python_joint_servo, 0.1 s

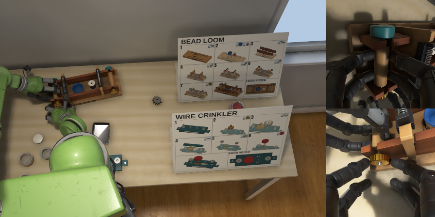R joints -6 -53 69 70 22 -47 122, 502 -126 34, 70 19 -69, -16 -90 -41, 30, tips 19 -23 146, 18 23 146, -18 23 147, -18 -23 146. L joints -20 33 28 20 63 -92 121, 575 -139 46, -10 -57 -82, -14 -80 58, 15, tips 18 17 145, 18 -15 145, -18 -15 145, -18 16 145. Torso joints 733. Base. Camera -194 -292 1469, 34 -15 -93, -40 -91 0
right.servo_j([-0.102, -0.927, 1.199, 1.224, 0.391, -0.815, 2.135])
right.gripper.move(0.030)
right.move_thumb(0.019, -0.023, 0.146)
right.move_index(0.018, 0.023, 0.146)
right.move_middle(-0.018, 0.023, 0.147)
right.move_ring(-0.018, -0.023, 0.146)
left.servo_j([-0.356, 0.579, 0.496, 0.355, 1.103, -1.612, 2.114])
left.gripper.move(0.015)
left.move_thumb(0.018, 0.017, 0.145)
left.move_index(0.018, -0.015, 0.145)
left.move_middle(-0.018, -0.015, 0.145)
left.move_ring(-0.018, 0.016, 0.145)
torso.move(0.733)
base.move(0.000, 0.000, 0.000)

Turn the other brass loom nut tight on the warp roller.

right.servo_j([-0.291, -0.895, 1.263, 1.167, -0.017, -1.005, 2.466])
right.move_middle(-0.018, 0.023, 0.146)
left.servo_j([-0.357, 0.587, 0.481, 0.351, 1.100, -1.605, 2.105])
left.gripper.move(0.001)
left.move_thumb(0.018, -0.003, 0.136)
left.move_index(0.018, 0.012, 0.132)
left.move_middle(-0.018, 0.011, 0.133)
left.move_ring(-0.018, -0.015, 0.129)
